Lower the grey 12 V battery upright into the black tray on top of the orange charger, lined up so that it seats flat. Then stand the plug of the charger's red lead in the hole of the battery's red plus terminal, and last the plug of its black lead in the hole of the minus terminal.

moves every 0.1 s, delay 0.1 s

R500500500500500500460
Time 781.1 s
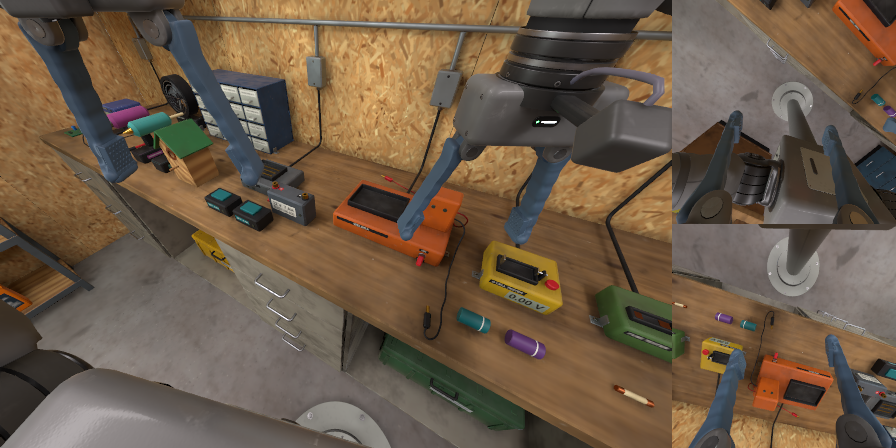C545 R539553300500600500400500503124e617512282 L461532301500600500600500497124e384500295

R503501508501505501460
R508503521502512501460
R516506541504523503500
R523509560506533504460
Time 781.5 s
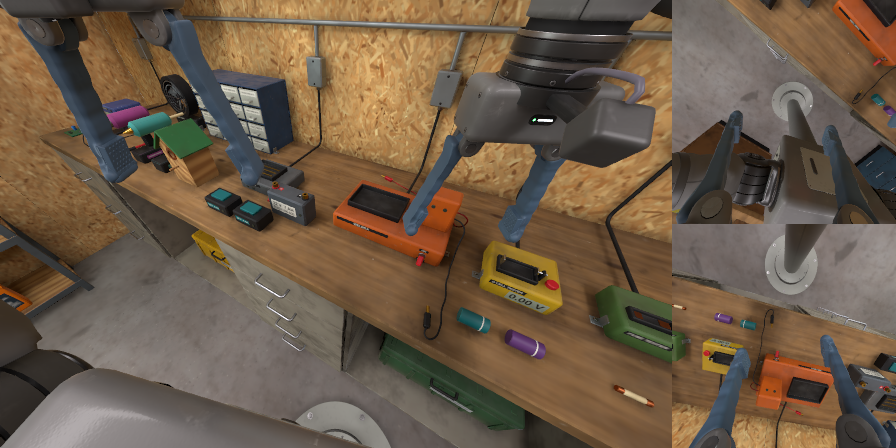C545 R542554308498600502402498517084e618513282 L461532301500600500600500497124e384500295

R529512573507540506460
R532515580508544508460
R533517583508546509460e510529505
R534519584508547510460e507531509
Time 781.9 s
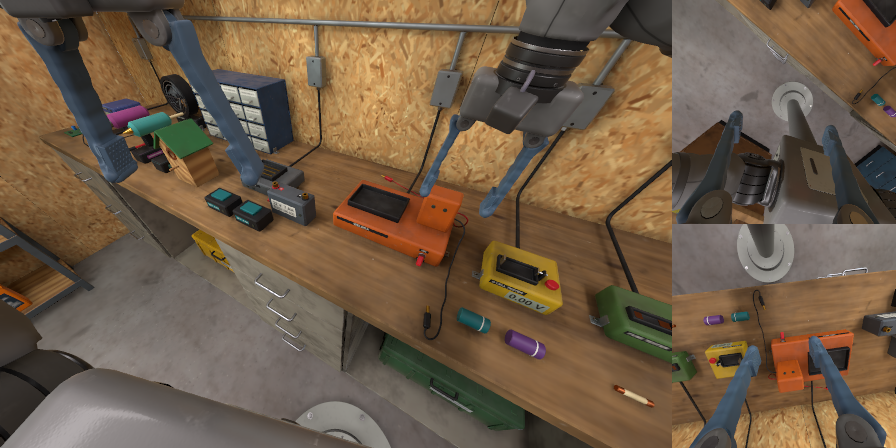C545 R550557329493599510417489555052e622520282 L461532301500600500600500497124e384500295

R533521584507547511476e504533512
R533523583506547512500e501534513
R533525583506546514500
R533527582506546515500
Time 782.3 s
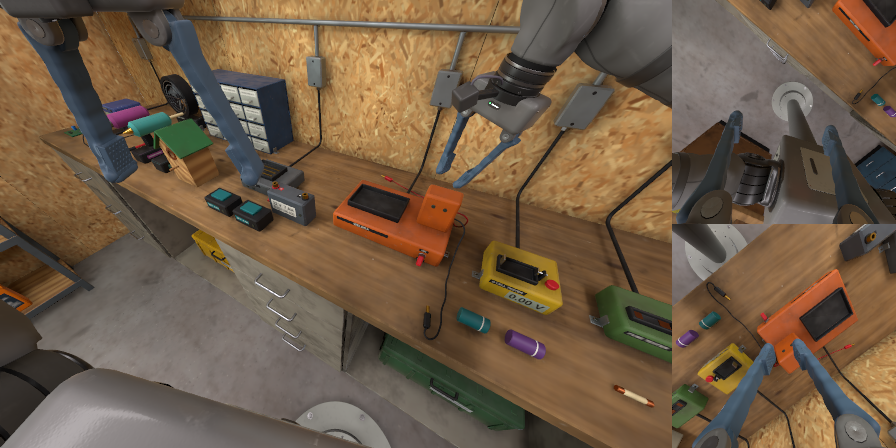C545 R561565358488597522462475589028e622530286 L461532301500600500600500497124e384500295

R532530582505546516500
R532533581504546517500
R531537579504545519500
R530540577504545520500
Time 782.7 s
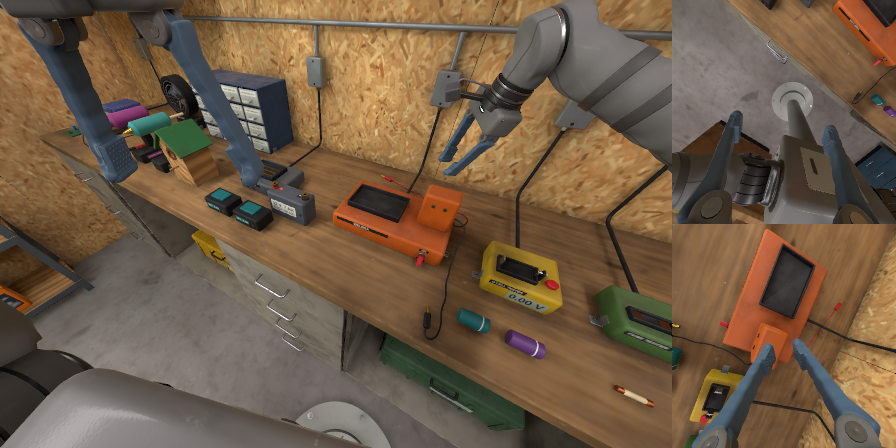C545 R570575384483593532513470595028e619540292 L461532301500600500600500497124e384500295

R529545574503544521500
R527551571502544522500e475546521
R524558566502543524500
R522566559501542525500
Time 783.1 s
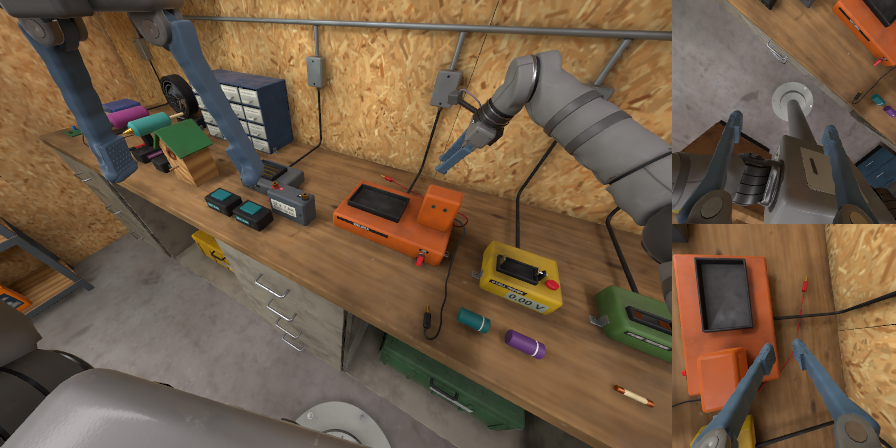C545 R578588403479589540556477580028e611553299 L461532301500600500600500497124e384500295

R518569548501539524500
R513569535500535522500
R507559522501527517500
R504545512501518512500
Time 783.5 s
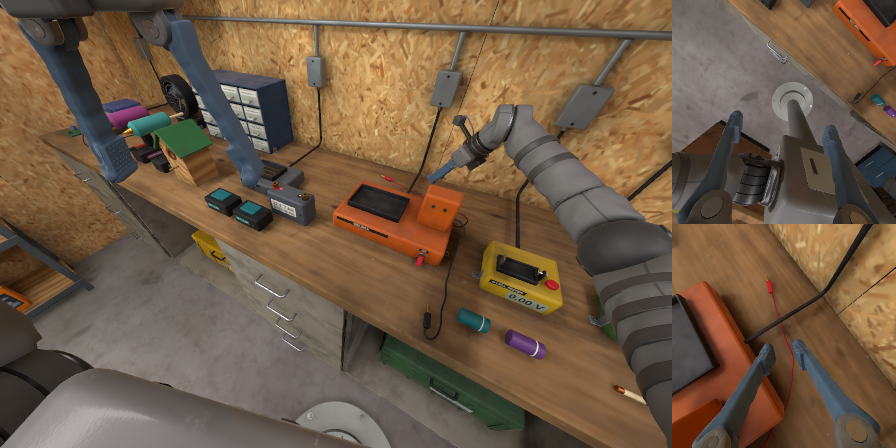C545 R583611416475583549587497550028e604567302 L461532301500600500600500497124e384500295

R501528506501510507500
R500514503
hold
hold
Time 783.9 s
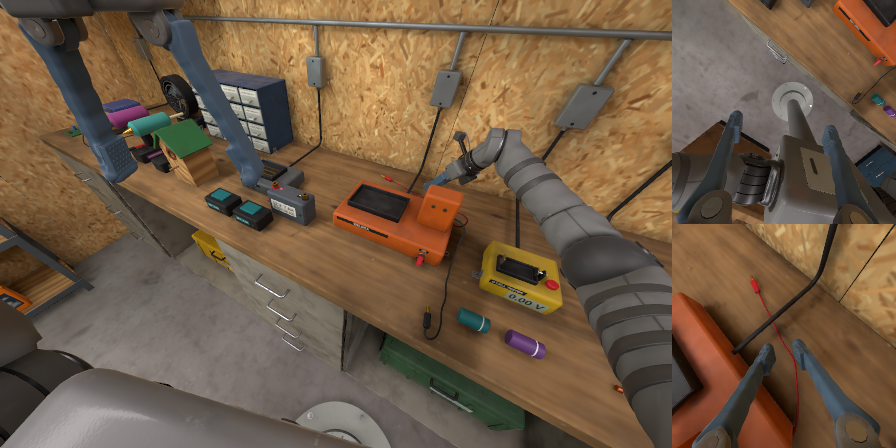C545 R583616417474582551590500545028e604572301 L461532301500600500600500497124e384500295

hold
R500502501
R500513503500498500500
R501526506500496500500
R501532506500496500500
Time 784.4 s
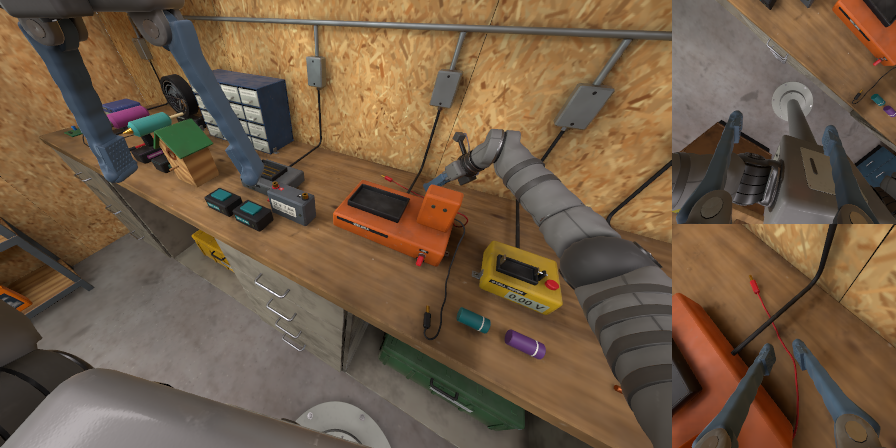C545 R583618418474582551589500545028e602572302 L461532301500600500600500497124e384500295

R500530505500497500500
R500524503500498500500
R500519501
R500512501
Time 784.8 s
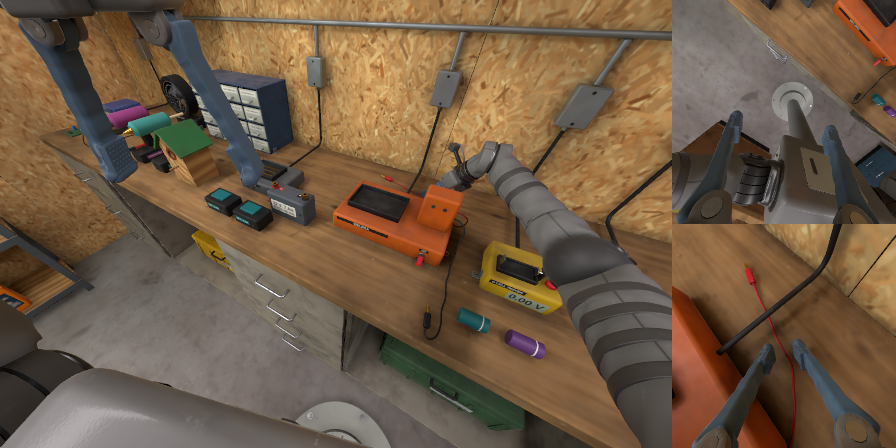C545 R583627420472582550587501549028e597574304 L461532301500600500600500497124e384500295

R500506500
hold
R500503500500500500472
hold
hold
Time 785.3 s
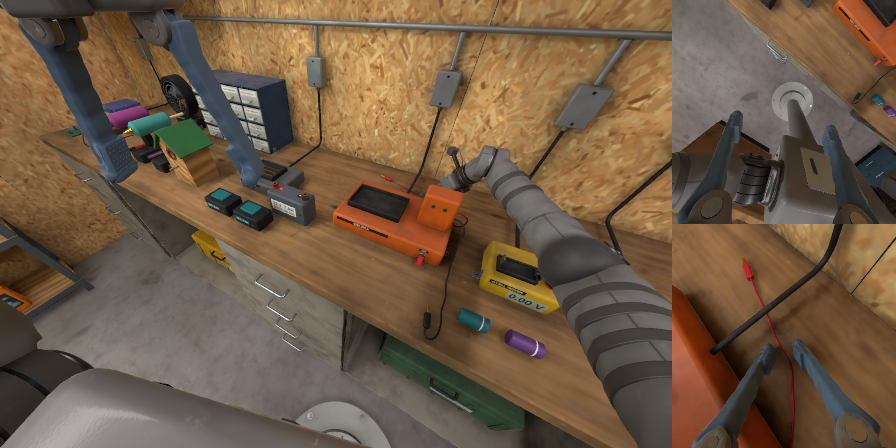C545 R583629420472582550587500549028e597575304 L461532301500600500600500497124e384500295

hold
hold
hold
hold
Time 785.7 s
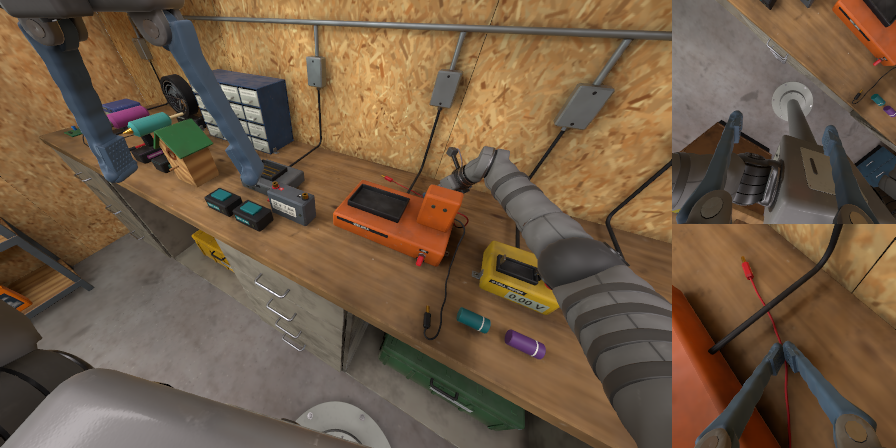C545 R583629420472582550587500549000e597575303 L461532301500600500600500497124e384500295

hold
R510495495499500499500
R520489489
R532482484498501499500
R538479480498501499500
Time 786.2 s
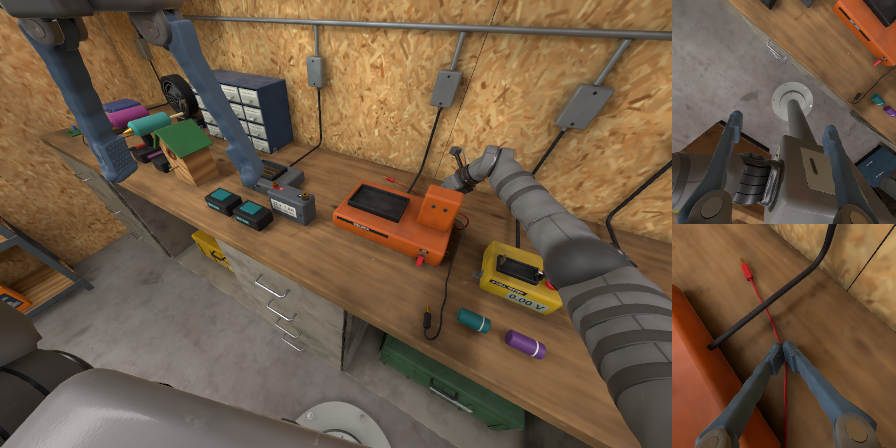C545 R588627417473583549587500548000e602574301 L461532301500600500600500497124e384500295

R542479479497501499500
R545479478497501499500
R549479478497502499500
R552480477497503499500e524489486
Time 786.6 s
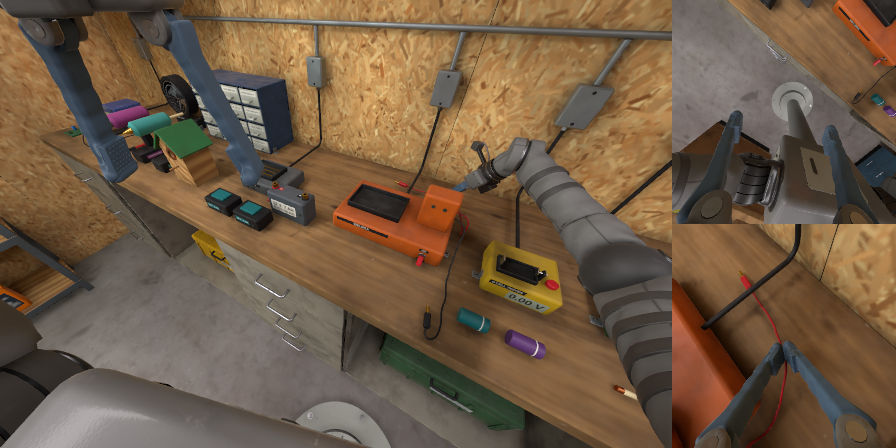C545 R604620410475584547588500547000e611571297 L461532301500600500600500497124e384500295

R554480476497504498500
R553480474496506498500
R550479469496512498500
R544480463495518499500
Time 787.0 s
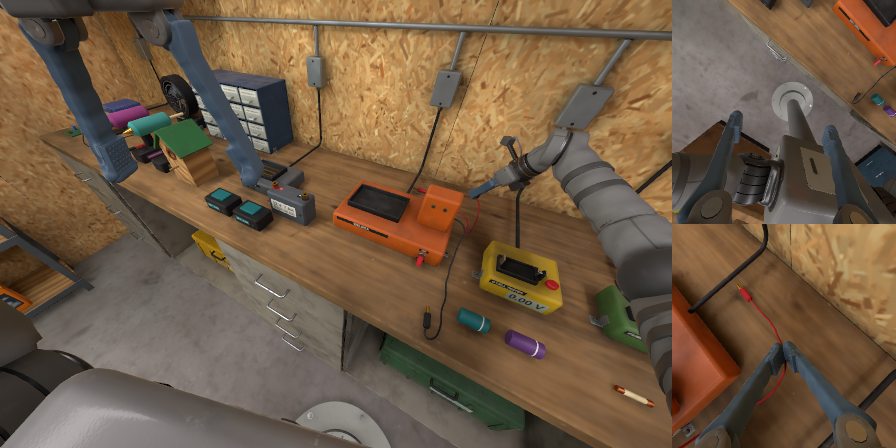C545 R618614403479586546591500541000e619568291 L461532301500600500600500497124e384500295

R534481455494526499500
R521483449494532499500
R500489448494534499500
R481496449495532500500
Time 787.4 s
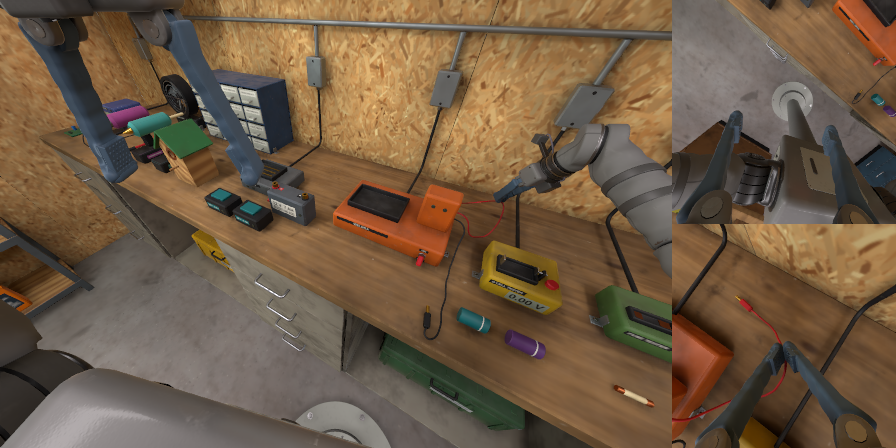C545 R626608386497589545600500507000e632568277 L461532301500600500600500497124e384500295

R466503453495529501500e516508475
R459507455496525501500
R455508457496521501500
R454509458496517501500e505500491
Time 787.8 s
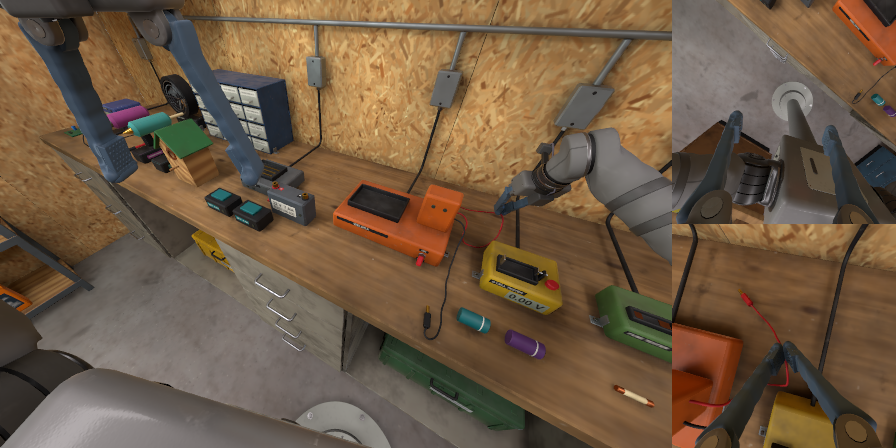C545 R616609374507591541598500482000e637570270 L461532301500600500600500497124e384500295

R454510459496513501500e505495494
R456511461496510501500
R463509468497507501500
R472507476498505501500e501496500
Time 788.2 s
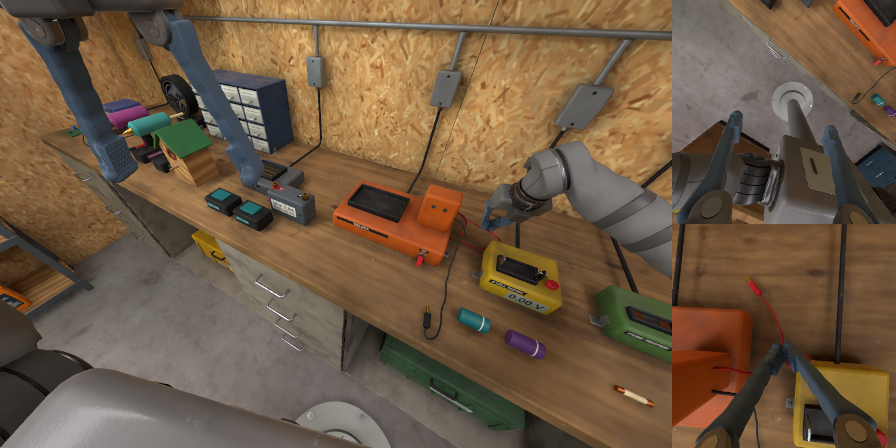C545 R603612361512592537595500470000e638569268 L461532301500600500600500497124e384500295

R483504486
hold
R497501497
R499500499499500500500
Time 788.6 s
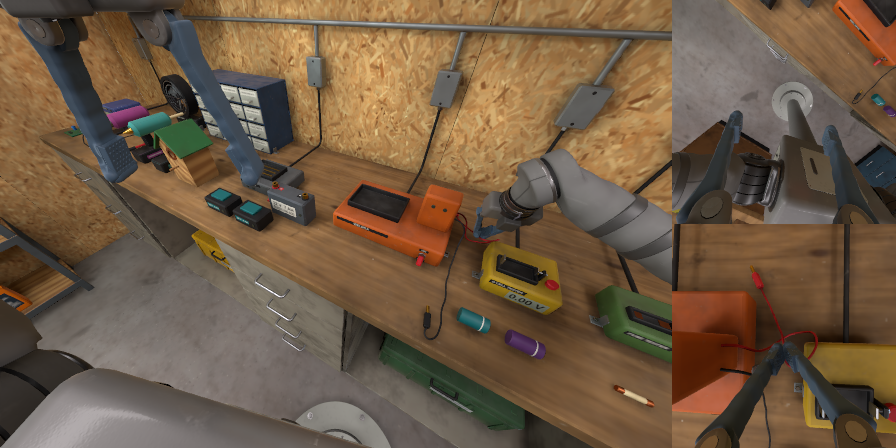C545 R598613358512592536594500467000e639568268 L461532301500600500600500497124e384500295

hold
hold
hold
hold
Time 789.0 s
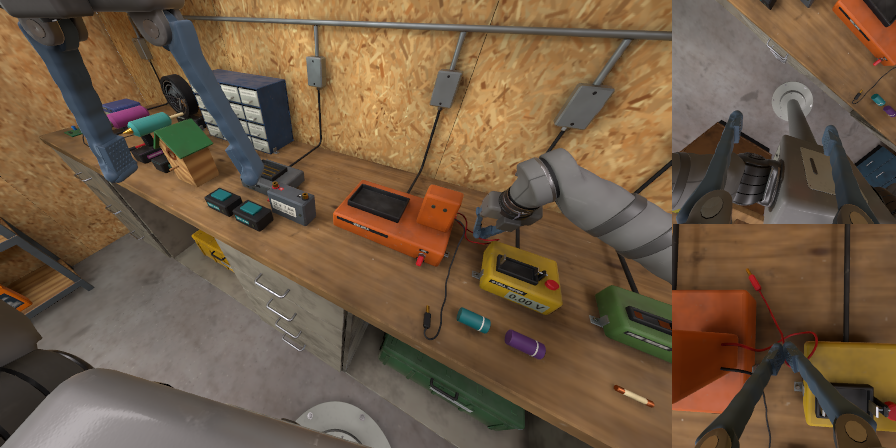C545 R598613357512593536594500467000e639568268 L461532301500600500600500497124e384500295

R500500500500500500536
hold
hold
hold
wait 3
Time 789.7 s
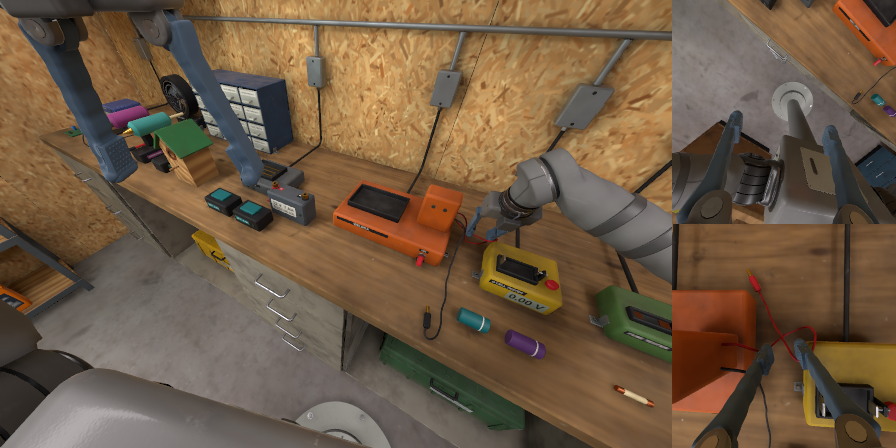C545 R598613357512593536594500467036e639568268 L461532301500600500600500497124e384500295

hold
R500495500 L500504507500498500500
R500486499 L500512520500494500500
R499475498 L501524539500488500500
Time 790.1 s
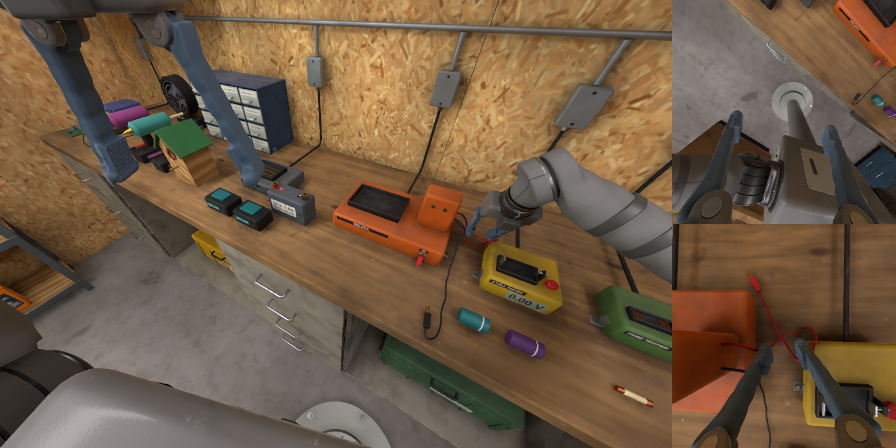C545 R598612357512593536594500467036e639567268 L461533303500600500600500499124e384500296

R499467497 L501535558500482500500
R498467497 L502543571500477500500
R499473497 L501548578500475500500
R499482498 L501551581501474500500
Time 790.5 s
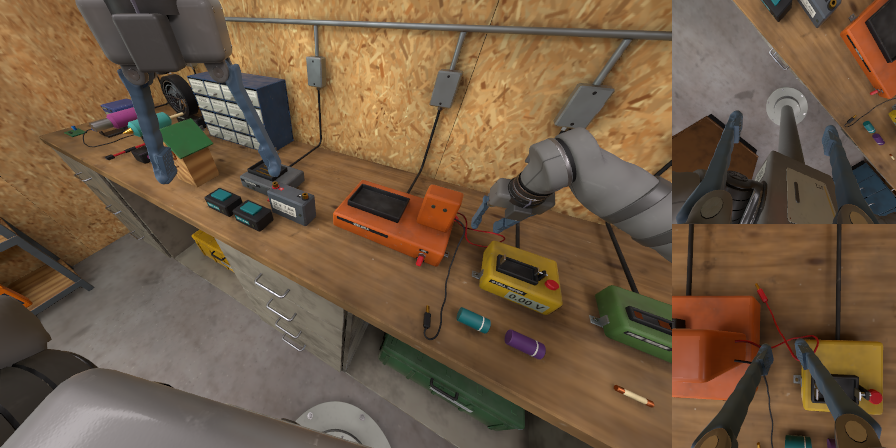C545 R598602356512593536594500467036e639562269 L461547325500600499597500524124e385507303

L501552582501474500500
L501553583502474500500
L501553582502474500500
L501553582502473500500
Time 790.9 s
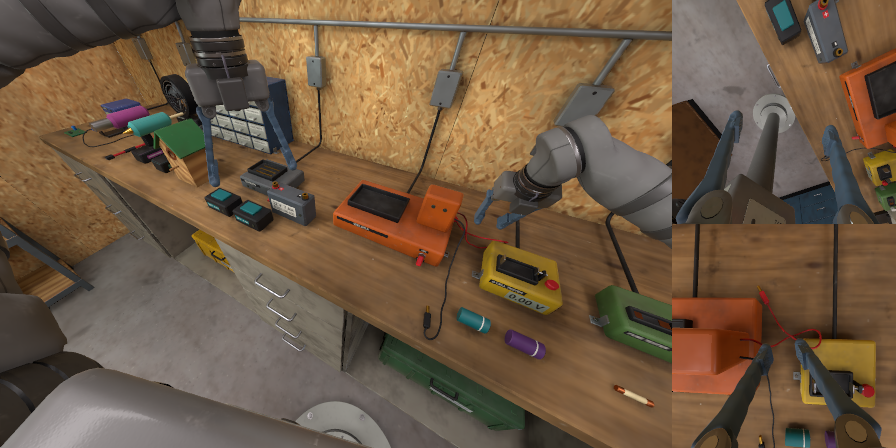C545 R598600356512593536594500467036e639561269 L461561348500600499588500547124e388515312

L502554582501473500500
L502554582501473500500
L502556581501474500500
L501554577502475501500
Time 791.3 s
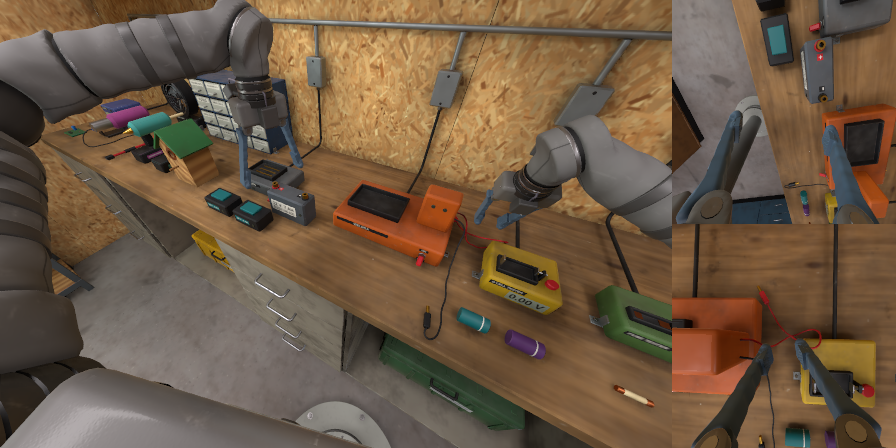C545 R598600356512593536594500467036e639561269 L461578373500600498571501571124e397523322

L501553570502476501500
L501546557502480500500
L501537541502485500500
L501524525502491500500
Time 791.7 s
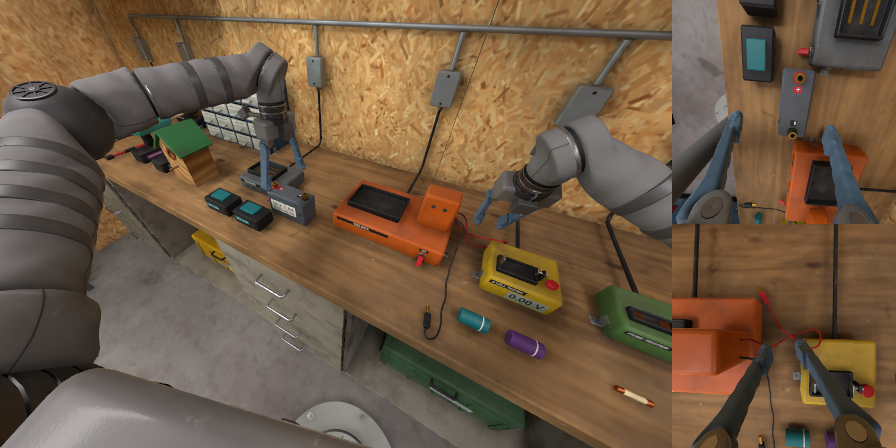C545 R598600356512593536594500467036e639561269 L461593392500600498553501585124e407531330

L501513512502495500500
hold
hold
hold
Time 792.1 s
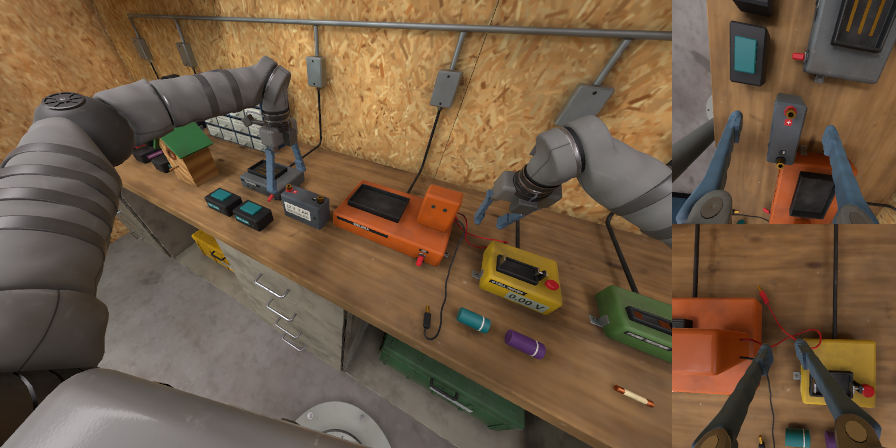C545 R598600356512593536594500467036e639561269 L462597395500600500549500587124e409533331

hold
L512501496
L522505493500500500471
L525521492
L519537494
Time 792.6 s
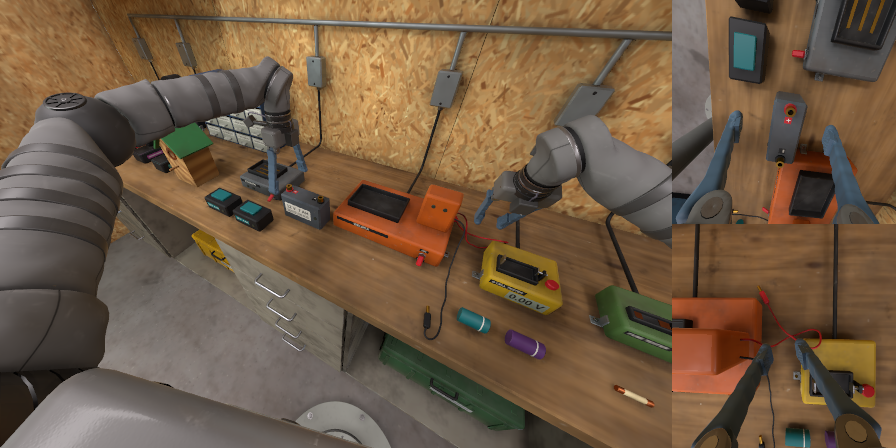C545 R598600356512593536594500467036e639561269 L465597394500600500549500587124e411534332

L510549496
L505551498
L502542499
L501531499
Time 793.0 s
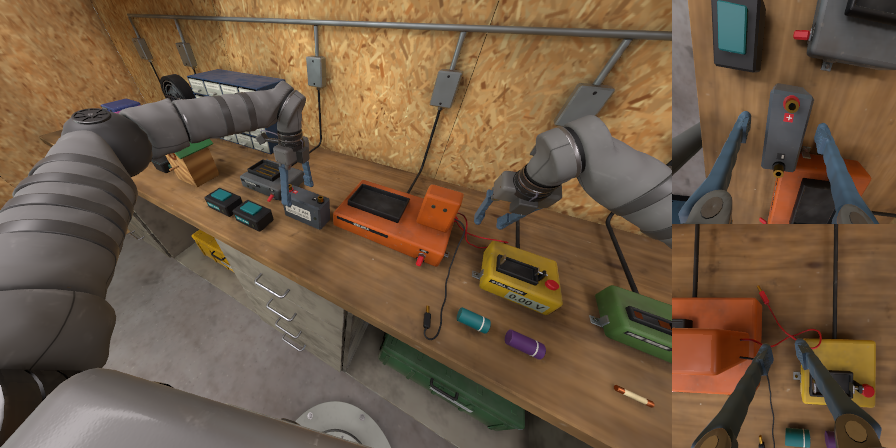C545 R598600356512593536594500467036e639561269 L469611393500600500549500587095e411541333

L500518500
hold
hold
L500501500500500500460
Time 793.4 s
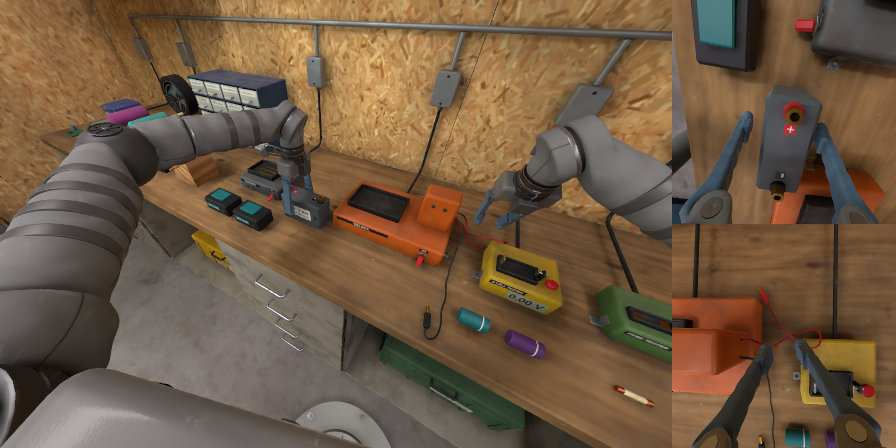C545 R598600356512593536594500467036e639561269 L469618393500600500549500587095e411544333

L500500499500500500460
L500500499500500500460
hold
L500500500500500500473
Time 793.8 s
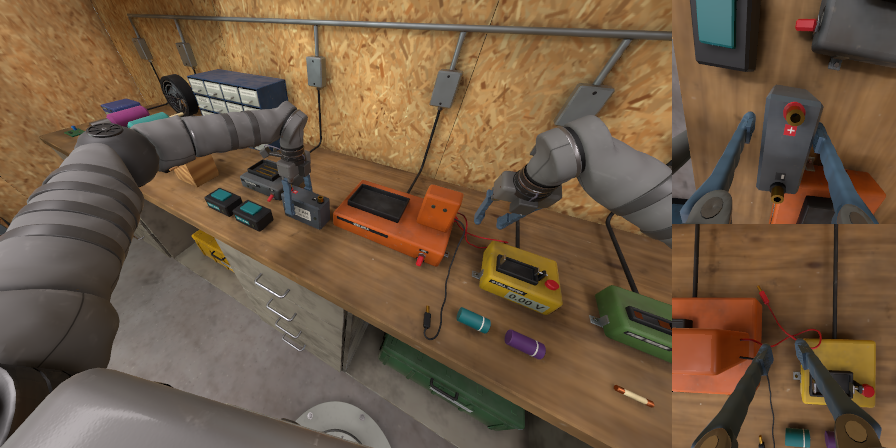C545 R598600356512593536594500467036e639561269 L469618393500600500549500587065e411544333

hold
L500500499
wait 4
L500500499500500500514
hold
hold
hold
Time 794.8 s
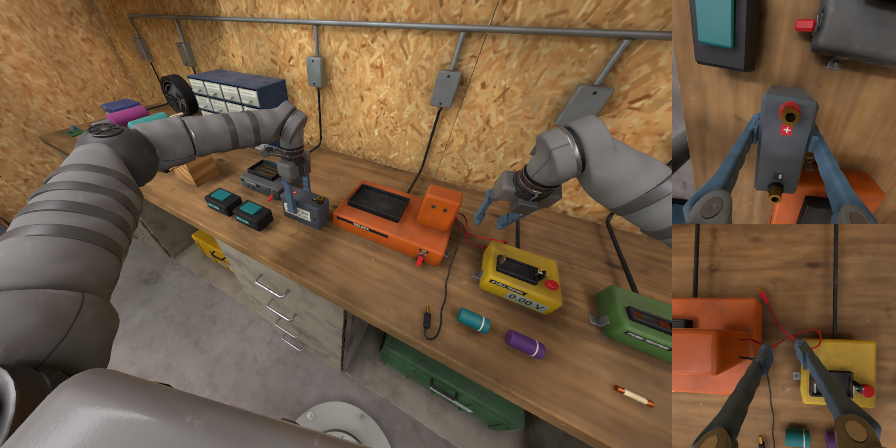C545 R598600356512593536594500467036e639561269 L469618393500600500549500587075e411544333

hold
hold
L503500499
L508500496500499500500
L512500495
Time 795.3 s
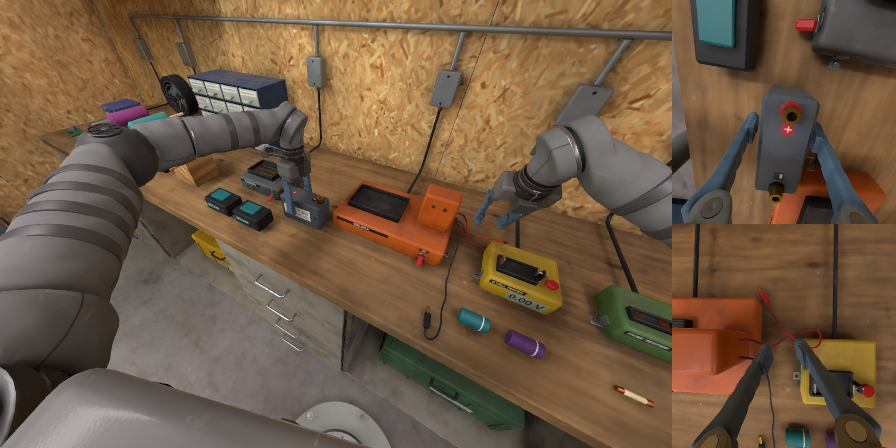C545 R598600356512593536594500467036e639561269 L470618393500600500549500587078e411544333

L512500494
L510500496
hold
hold
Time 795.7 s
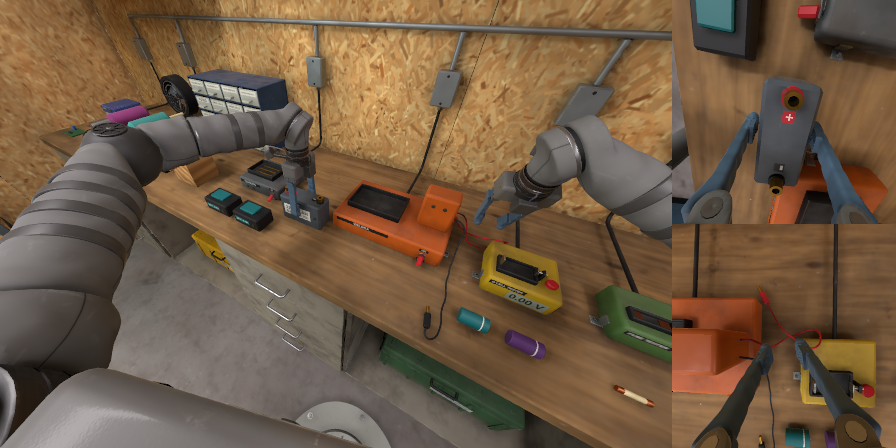C545 R598600356512593536594500467036e639561269 L473618391500600500548500588078e413544334

hold
L500500499500500500472
hold
hold
hold
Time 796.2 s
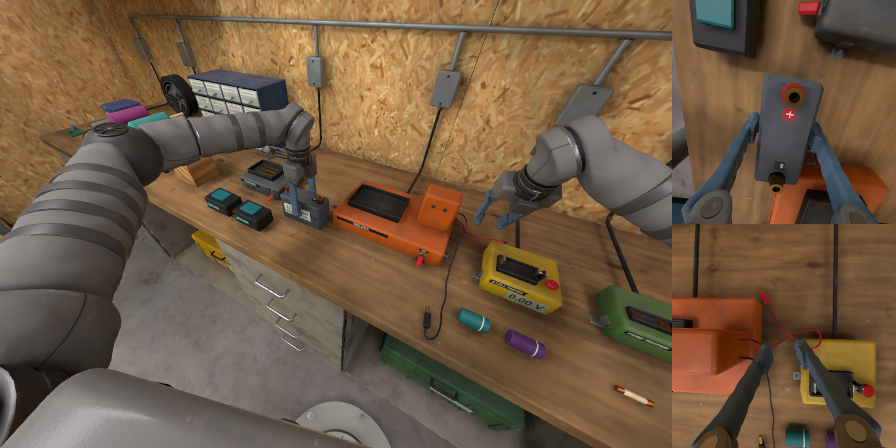C545 R598600356512593536594500467036e639561269 L473618391500600500548500588064e413544334

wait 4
L500486501
L500470501
L503448501
L510428501
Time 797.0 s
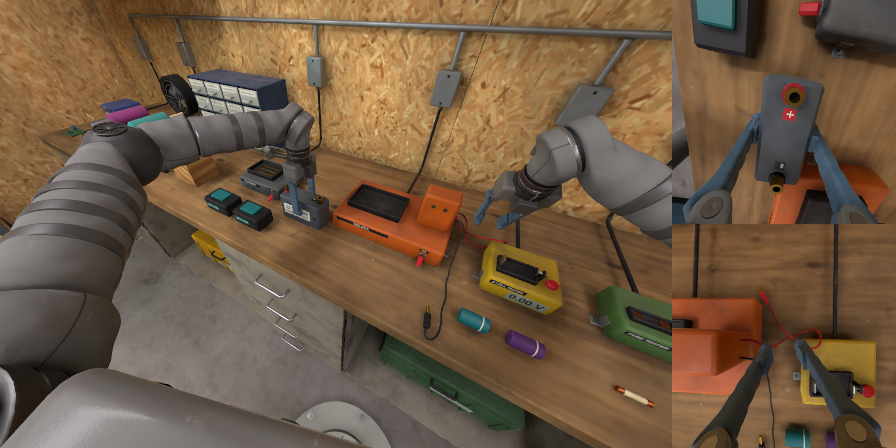C545 R598600356512593535594500467036e639561269 L473614391499600499548501588065e413541334

L527425500
L543432501
L559439500
L570452500
